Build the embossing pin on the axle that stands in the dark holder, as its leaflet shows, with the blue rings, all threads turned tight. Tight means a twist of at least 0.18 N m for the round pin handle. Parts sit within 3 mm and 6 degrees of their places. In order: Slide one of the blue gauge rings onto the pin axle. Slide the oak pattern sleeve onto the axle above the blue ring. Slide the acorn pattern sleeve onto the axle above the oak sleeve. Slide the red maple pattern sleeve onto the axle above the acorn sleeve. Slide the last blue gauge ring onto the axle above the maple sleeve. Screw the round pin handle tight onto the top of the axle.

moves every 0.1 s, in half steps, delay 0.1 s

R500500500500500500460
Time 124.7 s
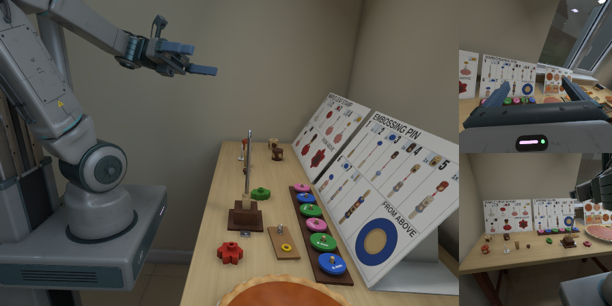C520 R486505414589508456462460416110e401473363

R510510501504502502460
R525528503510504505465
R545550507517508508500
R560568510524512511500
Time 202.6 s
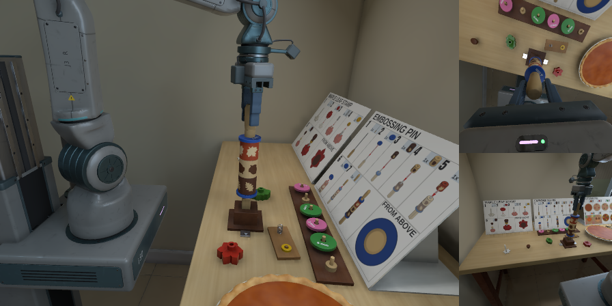C520 R513536399500600501531501405038e427467383

R500500500500434500500e498500501
R500500500500408500500
R500500500500394500500
R500498500502386499500e500502493
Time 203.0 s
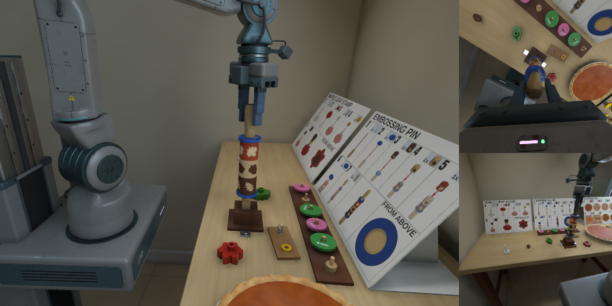C520 R513537399500600501574501433038e427467382

R501500497502384499500
R500500500500384500500
R500500500500384500500
R500500500500384500500e504500488
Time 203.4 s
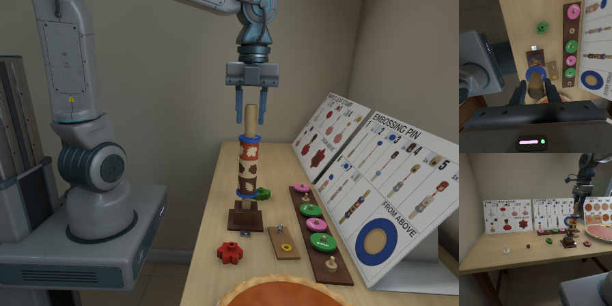C520 R513536399500600501599500511038e427467380

R500500500500384500500
R500500500500384500500
R499500498501382502500e508506471
R499500498500384500500
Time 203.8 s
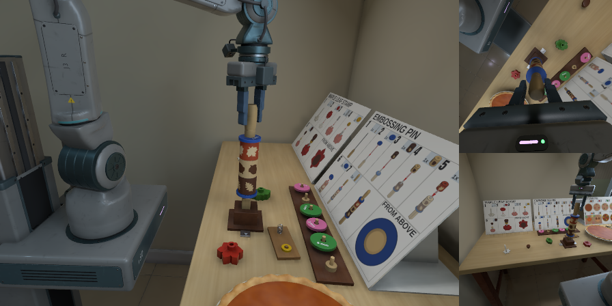C520 R513536399500600501566499575038e428468376

R501498502500384500500e514512454
R502500499500384500500
R502500499500384500500
R499500498500384500500e533530421
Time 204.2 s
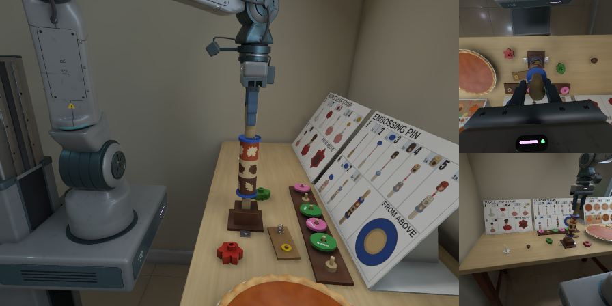C520 R513536399500600501487499599038e431470366

R499500498500384500500
R500500500500384500500
R500500500500384500500
R500500500500384500500
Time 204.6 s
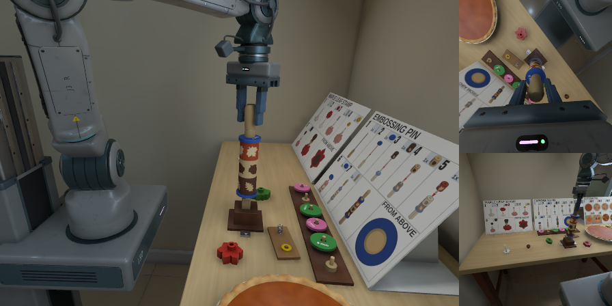C520 R513536399500600501411499546038e442481345

R500500500500386500500
R500500500500386500500
R500500500500384500500
R500502500500384500500
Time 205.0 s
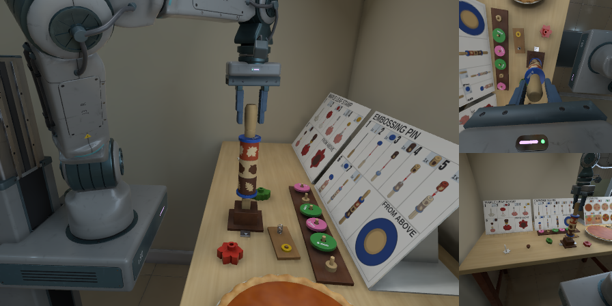C520 R513536398500600501403500475038e451490335

R502502499500384500500e538540478
R499500498500384500500e510512494
R497498499499384498500e500500500
R500500500500384500500e500498500
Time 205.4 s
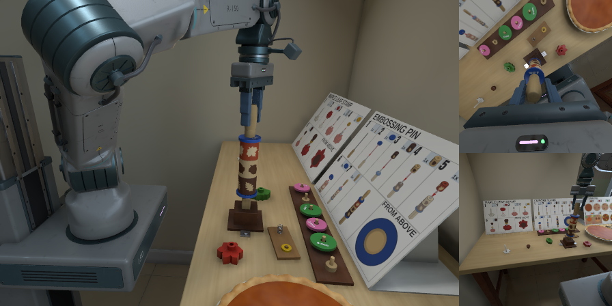C520 R512536398500600501465501406038e459498330

R502502499500388500500e500500500
R500500500500402500500
R498500501500422500500
R502500499500456500500
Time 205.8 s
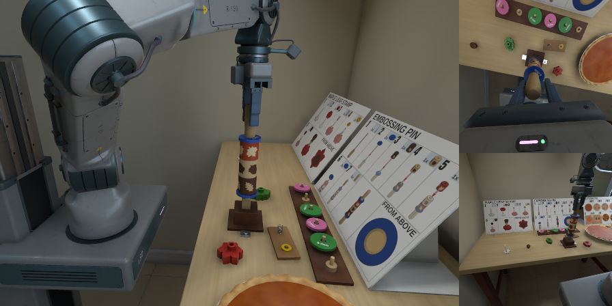C520 R512536398500600501540501408038e463502328

R500500500500484500500
hold
hold
R500500500500502500462
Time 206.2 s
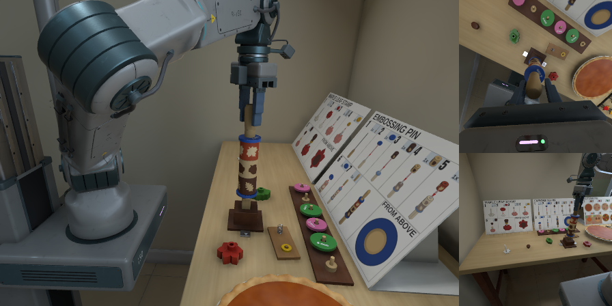C520 R512536398500600501551501414038e464503328

hold
hold
hold
R500500500500506500500
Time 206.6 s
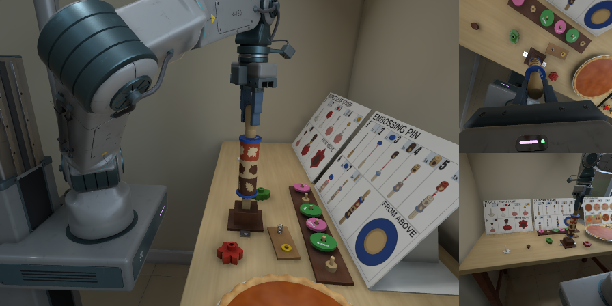C520 R512536398500600501551501414028e464503328

R500500500500534500500
R500500500500568500500
R500500500500596500500e441438530
R500500500500612500500
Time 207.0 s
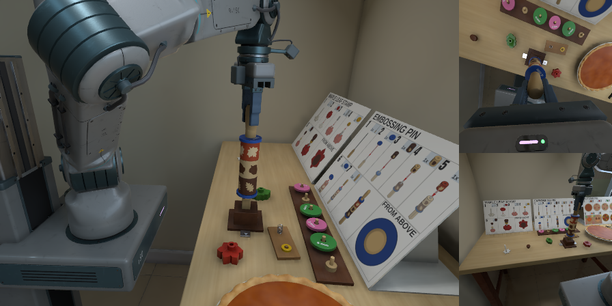C520 R512536398500600502528502404028e460499330

R500500500497620499500
R500500500497622499500
R501500497498622501500
R501500497498620501500
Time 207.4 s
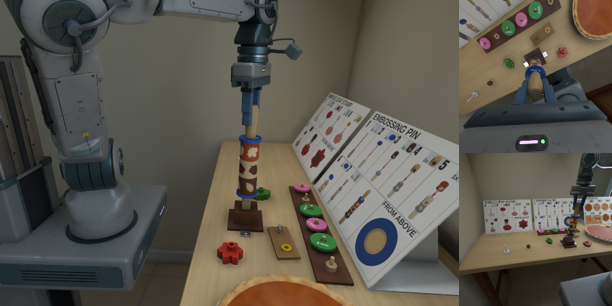C520 R513536399500600502437502422028e444482343

R500500500498620501500e445444586
R500500500497622502500
R500500500497622502500
R499500498498620501500
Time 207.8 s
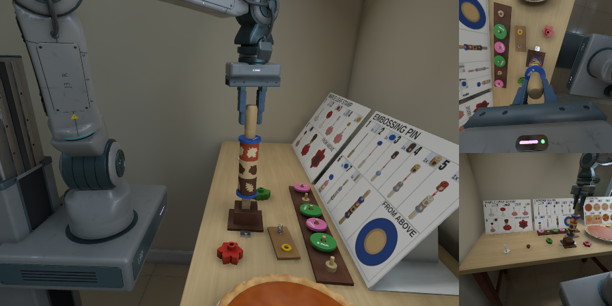C520 R513536399500600502401500489028e435474356

R499498498498620501500e471474582
R500498500498622501500
R501500502498622501500
R500500500497620499500e489492542
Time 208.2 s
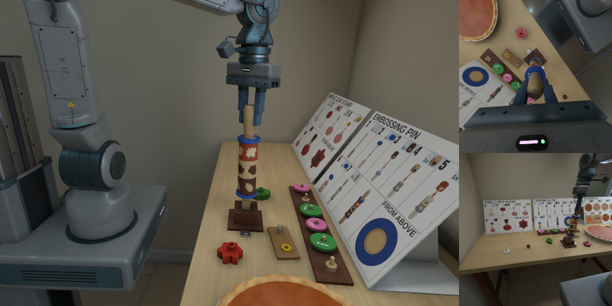C520 R513537399500600502437498577028e429468375

R499500498497620499500
R499500498497622499500
R501500497498622501500e497496521
R501500497498622501500
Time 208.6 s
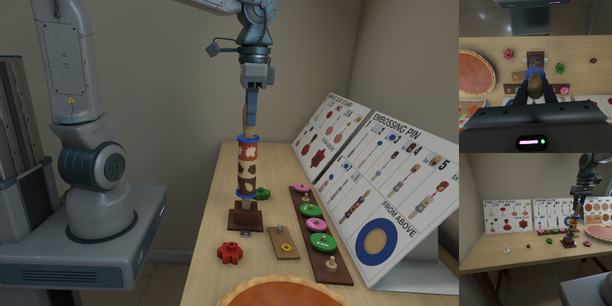C520 R513537399500600502520498598028e427467380

R500500500496620500500
R499500498496620500500
R501500497498622501500
R499500498498622501500
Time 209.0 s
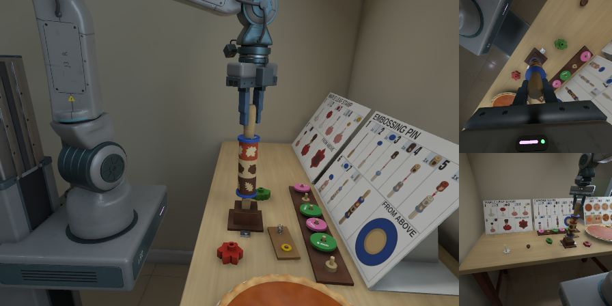C520 R513537399500600502582499557028e427467381

R500500500498622501500
R500500500498618501500
R500500500498596501500
R500500500498572501500
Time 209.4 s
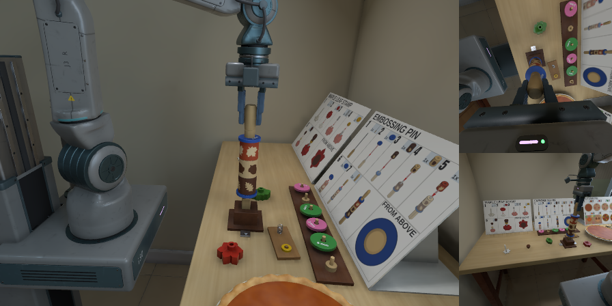C520 R513537399500600502593501464028e427467383

R499500498498560501500
R500500500498558501500
R502500499498558501500
R502500499500560500500
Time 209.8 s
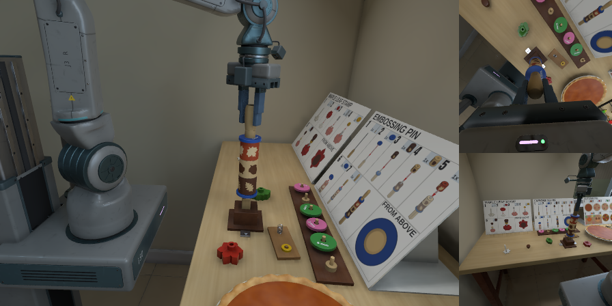C520 R513537399500600501573501432028e427467383

R502500499500560500500
R501500497500556500500
R501500497500536500500
hold
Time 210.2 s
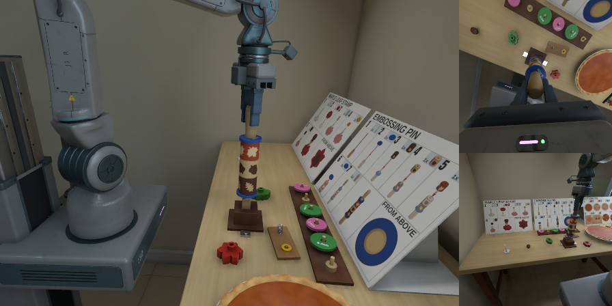C520 R513537399500600502537502407029e427467383

R502500499
hold
R502500499499502498514
hold
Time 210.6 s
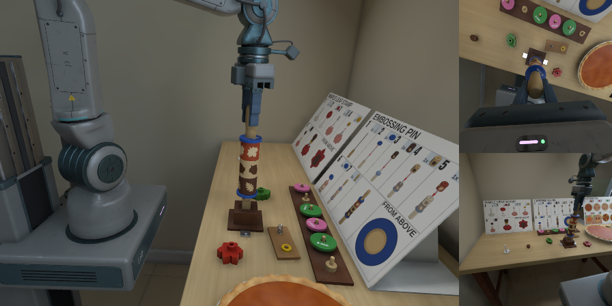C520 R513537399500600502535502406028e427467383

hold
hold
R498496501500498500522
R498480501500488500500e498500504
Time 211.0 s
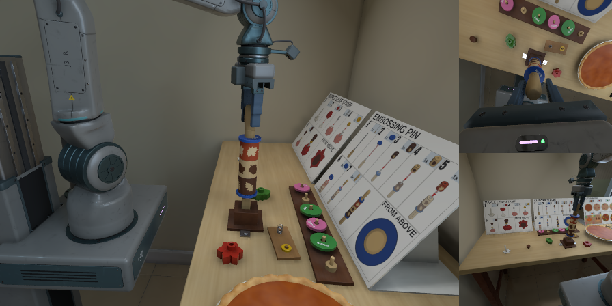C520 R513537399500600501534501406064e427467383

R500460500500476500500
R500438500500460500500
R494424499500452500500
R480428498500458488500
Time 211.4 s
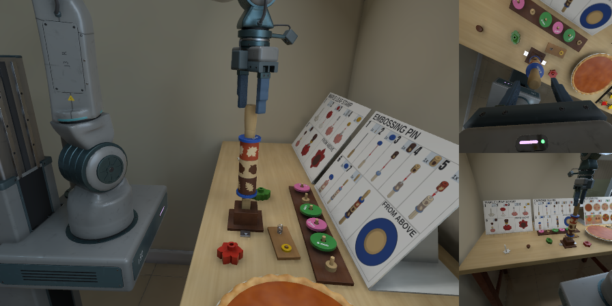C520 R513525399500600501557501418064e426467381

R465440496499468475500e440516408
R445446492499474465500e417530386
R439448496499478461500e425548368
R448458500499484465500e469560356
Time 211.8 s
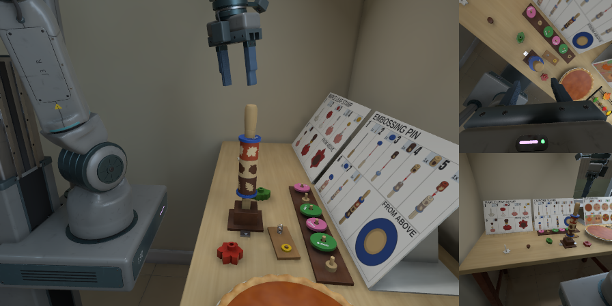C520 R504514398519598502570488430064e415470366

R469472496500490477500e525562369
R491488496501494490500e537540420
Re521516473
hold
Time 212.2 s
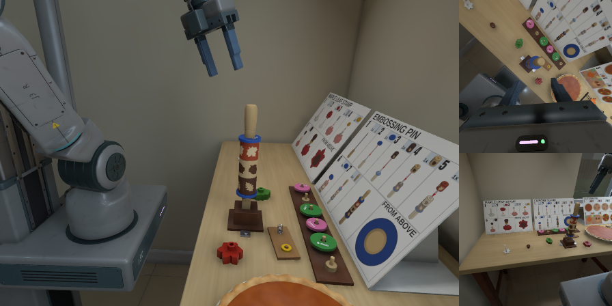C520 R498509397534594504573477435064e415482340

hold
hold
hold
hold
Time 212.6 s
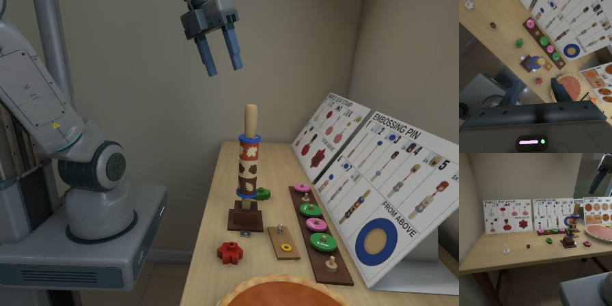C520 R498509397533594504573477435064e415482340

hold
hold
hold
hold
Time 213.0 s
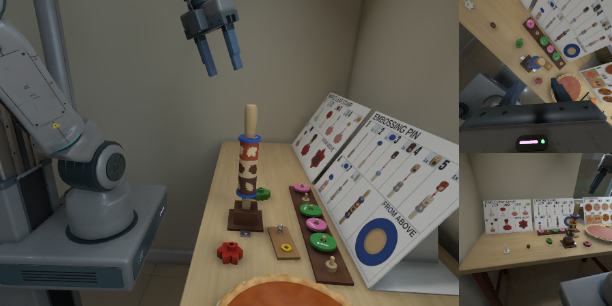C520 R498509397533594504573477435064e415482340

hold
hold
hold
hold
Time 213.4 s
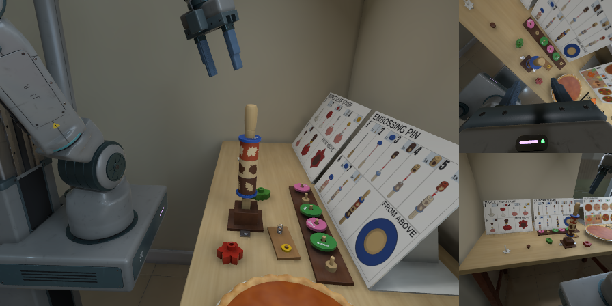C520 R498509397533594504573477435064e415482340

done
